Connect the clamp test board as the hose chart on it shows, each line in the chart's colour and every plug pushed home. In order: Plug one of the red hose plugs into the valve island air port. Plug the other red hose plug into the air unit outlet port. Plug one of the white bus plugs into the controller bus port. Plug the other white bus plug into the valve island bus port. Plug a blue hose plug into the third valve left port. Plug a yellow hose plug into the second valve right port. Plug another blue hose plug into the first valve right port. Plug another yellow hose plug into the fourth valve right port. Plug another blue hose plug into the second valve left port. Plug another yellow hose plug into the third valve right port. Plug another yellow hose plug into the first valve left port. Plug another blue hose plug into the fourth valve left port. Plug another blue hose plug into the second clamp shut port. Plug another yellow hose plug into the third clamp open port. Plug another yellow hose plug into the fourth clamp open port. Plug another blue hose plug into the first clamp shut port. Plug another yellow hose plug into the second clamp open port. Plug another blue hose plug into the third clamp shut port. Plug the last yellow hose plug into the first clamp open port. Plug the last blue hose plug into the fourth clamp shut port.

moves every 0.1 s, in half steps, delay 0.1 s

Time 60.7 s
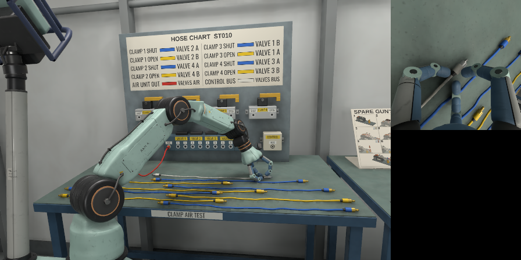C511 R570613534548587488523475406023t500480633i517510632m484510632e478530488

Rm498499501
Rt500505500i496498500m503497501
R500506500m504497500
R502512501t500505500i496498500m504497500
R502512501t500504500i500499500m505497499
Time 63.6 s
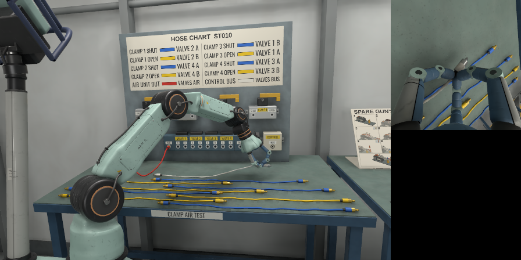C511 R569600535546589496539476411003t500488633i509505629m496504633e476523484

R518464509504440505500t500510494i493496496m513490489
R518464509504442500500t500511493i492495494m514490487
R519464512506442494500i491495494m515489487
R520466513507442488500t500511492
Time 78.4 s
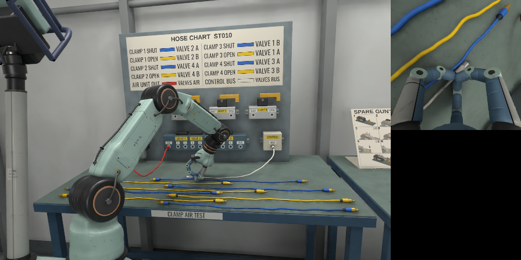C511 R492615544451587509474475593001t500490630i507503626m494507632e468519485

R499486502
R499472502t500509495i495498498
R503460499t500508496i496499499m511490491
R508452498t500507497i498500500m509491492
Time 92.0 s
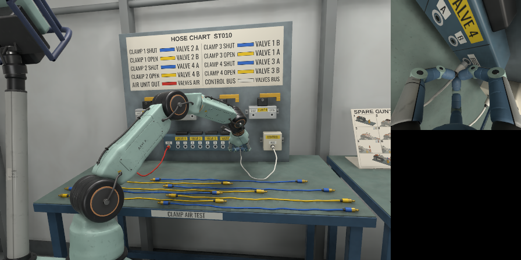C511 R552592578517574565593466514006t500489632i512507629m493505633e476525484

R500502519
R501502522t500505498i500500501m507496496
R501502524t500506497m508496495
R501504522i499499500m508495495
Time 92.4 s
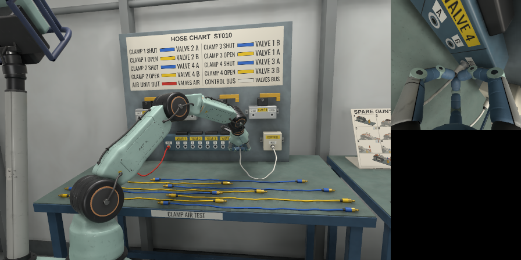C511 R552592580517575564593466514006t500489632i510506629m492505633e477526485

R500504526t500507497m509495494
R503504530t500507496i498499499m510494493
R501504506500500500500
R499504506t500509497i498499500m511494493
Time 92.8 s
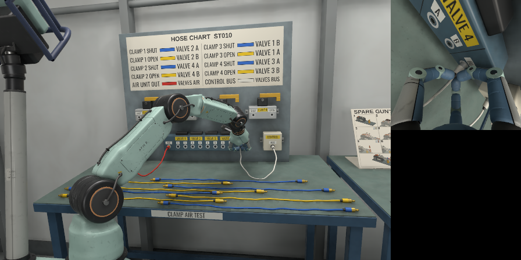C511 R552592580517575564593466514005t500488631i509505627m492505632e478527486

R497504508t500509496i498498499m511493492
hold
Rt500509494i497498498m513491490
hold
Rt500510494i496498498m514490489
R497502505
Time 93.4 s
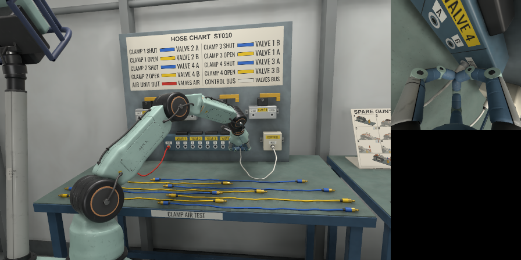C511 R552592580517575564593466514002t500490632i507504627m493506632e477526485

R496502500
R498502496
R497500493t500510493i496498497m515489488
R499500494
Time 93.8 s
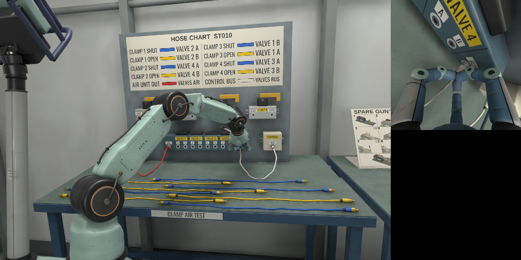C511 R552592580517575564593466514001t500491632i507504628m493507633e477525485

Rt500507495i498499499m511490491
Rt500508495i497498498m512489490
Rt500510493i495498497m514488488
Ri494497496m514488487
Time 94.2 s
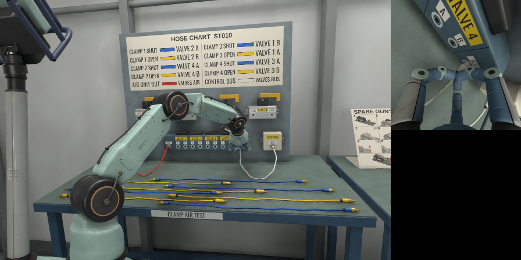C511 R552593579517575564593466514001t500492633i508504628m495507634e476525484

Rt500511493m515488487
hold
Rt500508494i496498497m512490489
R501498503t500499497i501501501m502496495
R500500500t500492499i506505503m492501498
R499500497t500490500i508505504m490502499
R498500492t500490501m489503500
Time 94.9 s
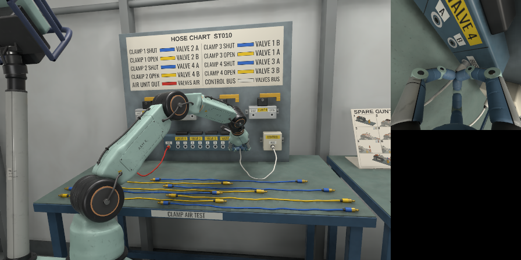C511 R552592579517575564593466514004t500490632i509505629m494507633e476525484

R497498489t500497500i503502502m494501500
R499494487t500497500i503502501m496502500
R498488485
R498474477
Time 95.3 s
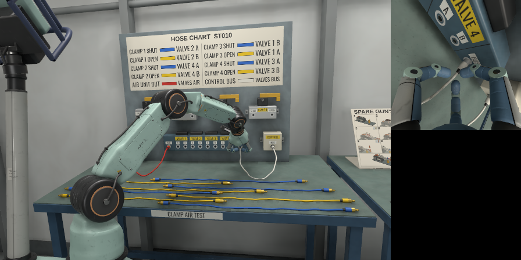C511 R551592577517574564593466514020t500482632i515509632m484509632e476523483

R495458466
R494458461500498500500
R493464462500494500500
R490464459498486499500
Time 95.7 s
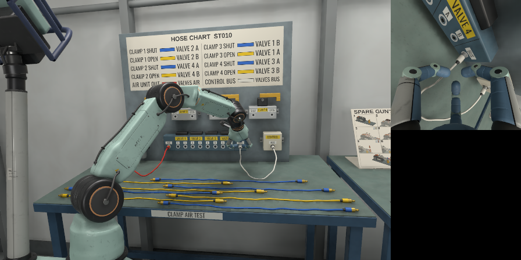C511 R550584570517574565593466514024t500480633i517510633m482510632e472517479

R486460451497474498500
R471470451497466498500
R459482460497464498500
R449496473495462497500
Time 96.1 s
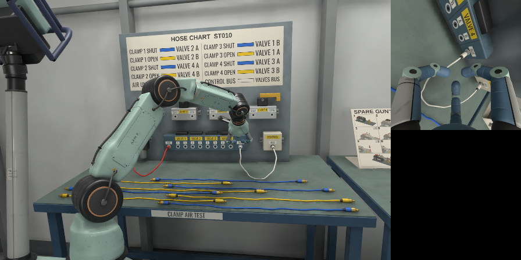C511 R546577560507575566589465530024t500480633i517510633m482510632e470511473

R442506483495462497500
R440510486496462500500
R437510487496460500500
R437512487495462497500
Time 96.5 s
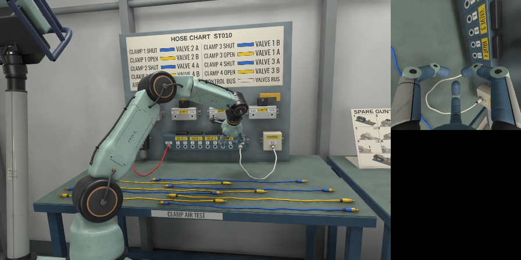C511 R533577556490577563576464555024t500480633i517510633m482510632e468509471

R438514490495462497500
R438514490497462498500
R439512488497464498500
R439510488495462497500
